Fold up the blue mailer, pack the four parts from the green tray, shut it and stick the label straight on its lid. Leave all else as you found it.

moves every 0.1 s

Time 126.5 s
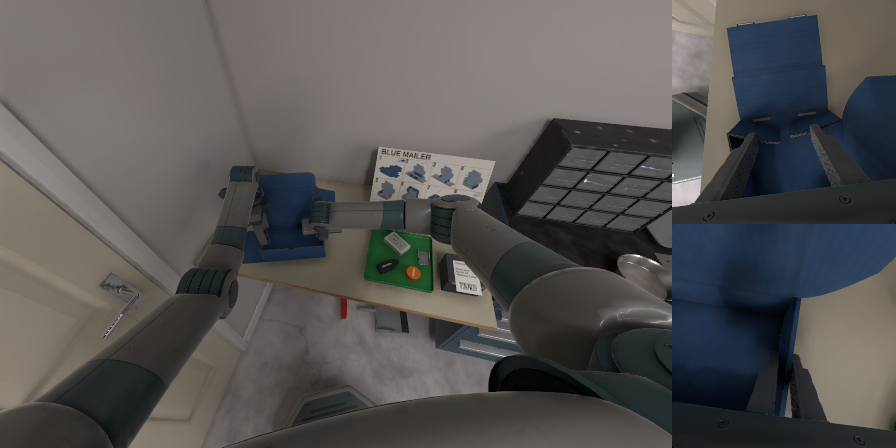C550 R486692393494591542599501512013e567605339 L434683387499600500489500599072e434622302 E488550

hold
hold
R502501502501500499500 L501507498501501499493
R502501502507500500497 L508490497502507499500
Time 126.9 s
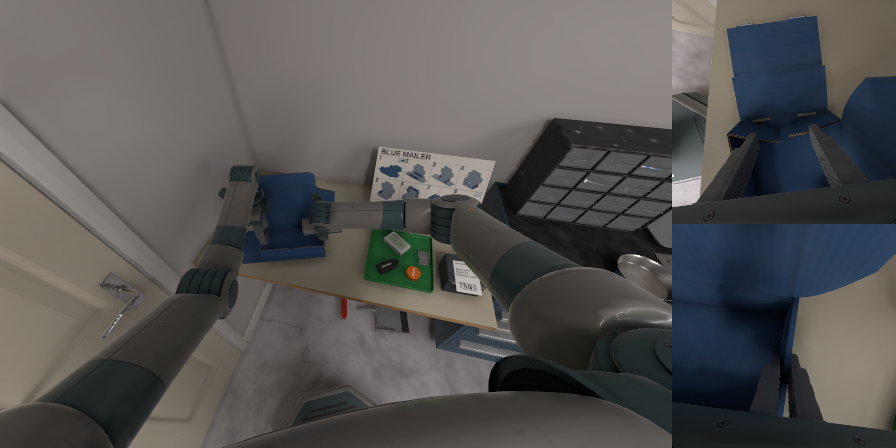C551 R487692393495590542599500511010e567605339 L434683387500600500489500599064e434622302 E488550

R502501503514500501500 L519473497504515497480
R501501502520499502500 L531468498507526496500e500509492
R501501500522499502500 L538473500510536495485e498509491
R500501499517500502500 L542486500511543495500e496509491
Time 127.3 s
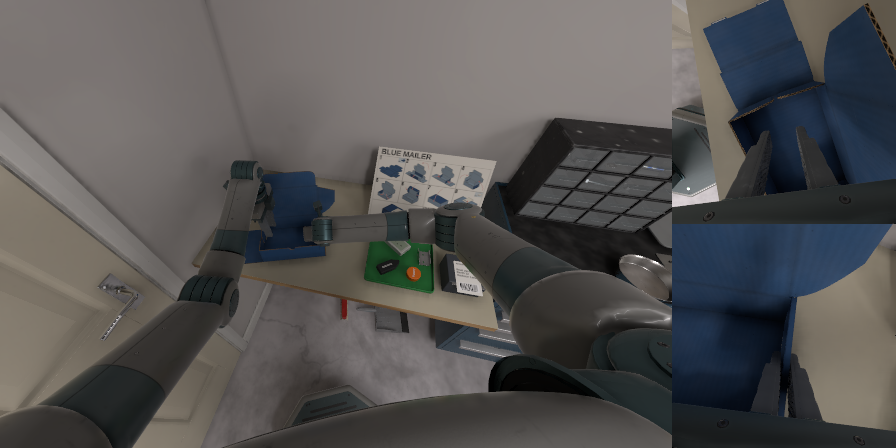C551 R487692393493582557599500512010e570609335 L441675385503600506511494599034e434626298 E488550

R500501498510500501500 L544493502512547494485
L544497503512548494500
L545498504512549493488
L545498505512548493500
